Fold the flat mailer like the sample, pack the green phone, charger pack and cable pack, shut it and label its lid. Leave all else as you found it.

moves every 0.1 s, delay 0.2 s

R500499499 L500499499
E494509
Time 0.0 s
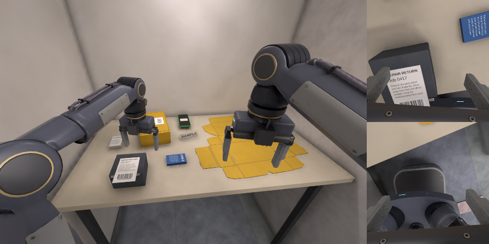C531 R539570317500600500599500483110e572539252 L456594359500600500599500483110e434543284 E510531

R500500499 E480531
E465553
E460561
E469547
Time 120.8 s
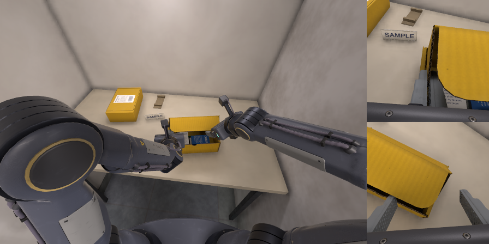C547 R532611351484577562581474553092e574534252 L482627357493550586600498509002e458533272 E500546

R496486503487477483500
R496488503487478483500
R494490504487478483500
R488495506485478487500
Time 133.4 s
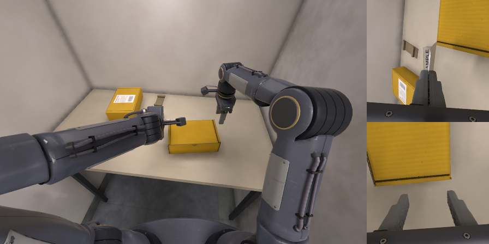C547 R539623374500600502495498600056e552544297 L477607356499565576502576436000e437530254 E500546

L556505509501498500500
L547509508
L534514506500499500500
L518519501
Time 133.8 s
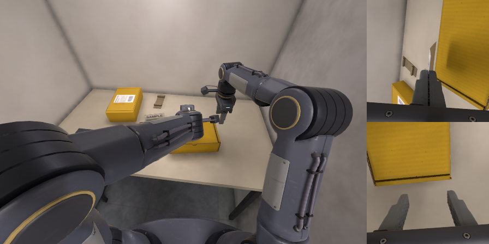C547 R539622374500600502495498600056e552544297 L502610361496564577503577436000e464531260 E500546

L506523496
L500522491
L499522487
L499521486
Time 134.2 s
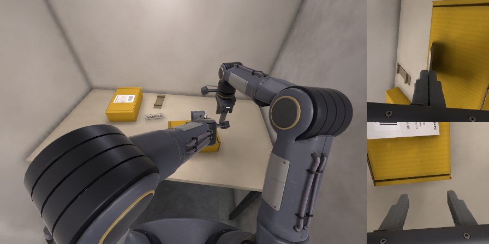C547 R539622374500600502495498600056e552544297 L509619361495564577504577436000e476536262 E500546

L500520487
L500519490
L499517494
L499511497
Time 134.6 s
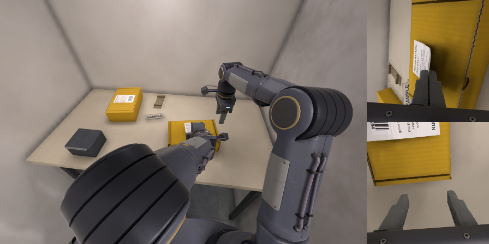C547 R539622374500600502495498600056e552544297 L509628356495564577504577436000e484539258 E500546

L499503498
hold
hold
hold
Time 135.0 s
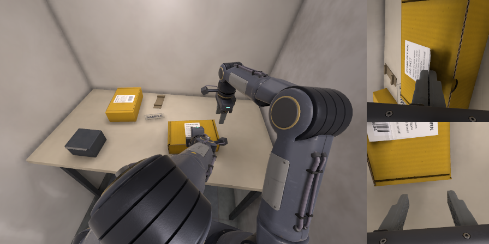C547 R539622374500600502495498600056e552544297 L509632355495564577504577436000e490541257 E500546

hold
L499499499500500500513
hold
hold
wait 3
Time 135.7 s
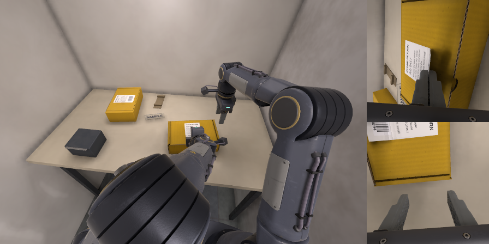C547 R539622374500600502495498600056e552544297 L509632355495564577504577436003e489541257 E500546

hold
hold
R488502497 L500496495
R467507494 L500491487
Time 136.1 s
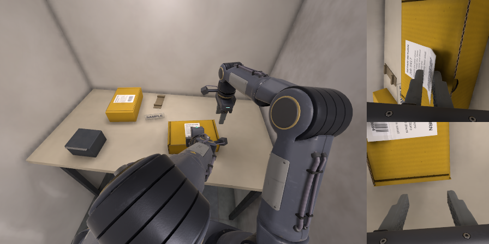C547 R539622374500600502495498600056e552544297 L509632355495564577504577436013e489541257 E500546

R451510491 L496488481
R448511489 L489487481
R452514490500499500500 L482487483
R457516492e476505505 L476487484
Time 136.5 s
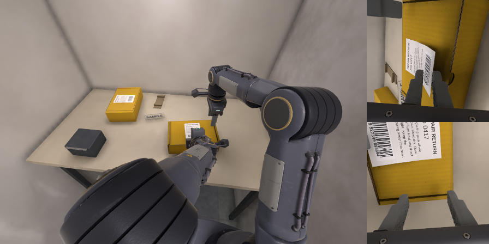C547 R527625372500600502495498600056e547544298 L509629350495564577504577436013e485538254 E500546

R469519494e480505505 L472487484
R485520496 L468487485
R497513498 L465488489500500500537
R501499497 L461490495e463493493
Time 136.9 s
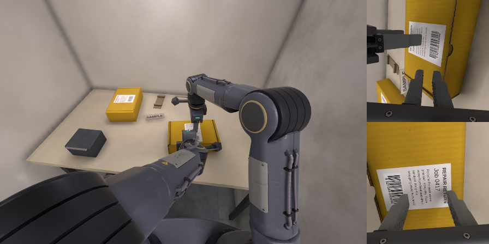C547 R509633368500600502494498600056e538546299 L499624343496564577504577436013e474533248 E500546

R501491493 L458491499e462495496
R501492489 L457491501
R501497487 L457490501
R501502487 L457490501
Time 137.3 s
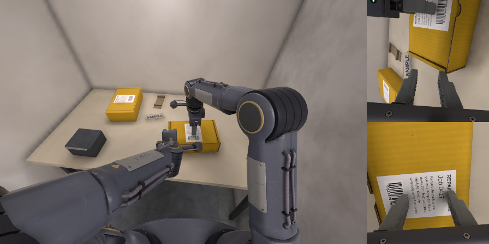C547 R508634367500600502494498600056e538546299 L483619341496564576504577436037e456530244 E500546

R500504490 L461491501e432509507
R500506495 L468493500
R500506498 L473495500e422528521
R500505499 L478495500e444526513
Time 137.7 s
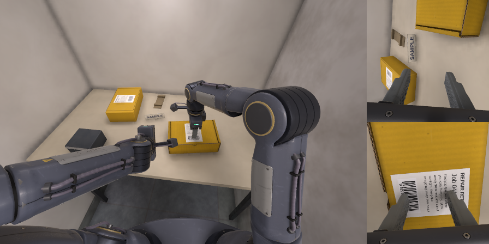C547 R509635362500600502494498600056e539543296 L464616341496564576504576436050e428531246 E500546

R501503499 L488496499e474514503
Le496503500
hold
hold
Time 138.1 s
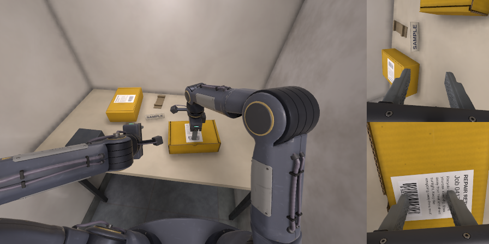C547 R509637362500600503494497600056e539544296 L455614341496564576504576436050e403542252 E500546

hold
hold
hold
hold
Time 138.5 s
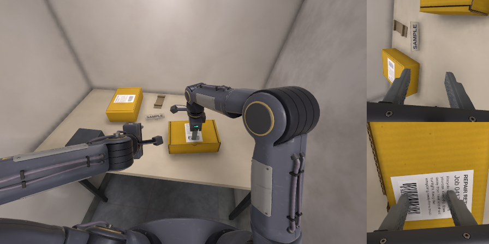C547 R509636362500600503494497600056e539544296 L455614342496564576504577436050e404541252 E500546

R504484498499500500514
R510467498
R522467498 L501498499
R535477498
R542483498 L501499499
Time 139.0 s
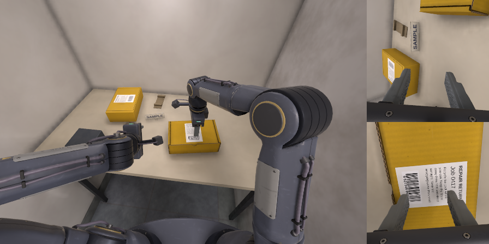C547 R512628361500600502494498600059e541542294 L455614341496564576504577436050e404541252 E500546

R545484498
R545485498
R545485498
R544485498
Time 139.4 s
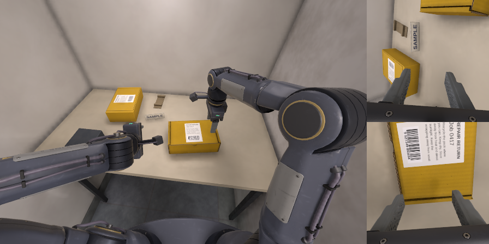C547 R530620361500600502494498600070e551539289 L455614342496564576504577436050e404541252 E500546

R545485498e513497491
R545486497
R542486498
R526491498
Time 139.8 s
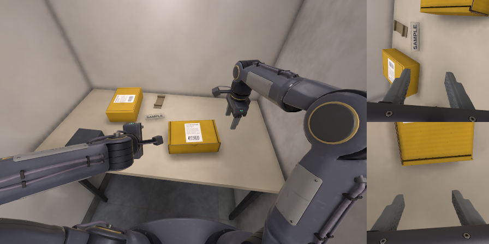C547 R550614361500600502494498600070e559537284 L455614342496564576504577436050e404541252 E500546

R508497499
hold
hold
hold
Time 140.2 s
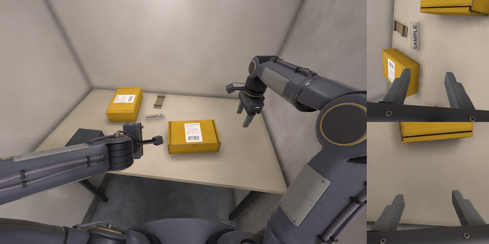C547 R559611361500600502494498600070e563537282 L455614342496564576504577436050e404541252 E500546

hold
hold
hold
hold
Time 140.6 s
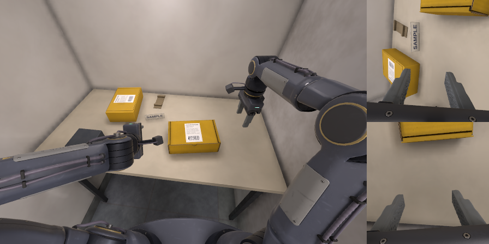C547 R559611361500600502494498600070e563537282 L455614342496564576504577436050e404541252 E500546

hold
hold
hold
hold
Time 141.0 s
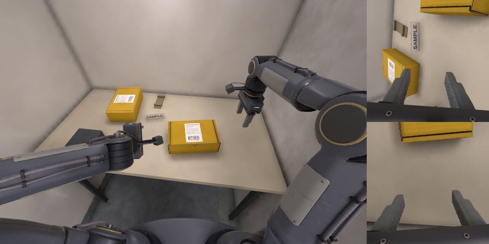C547 R559611361500600502494498600070e563537282 L455614342496564576504577436050e404541252 E500546

done
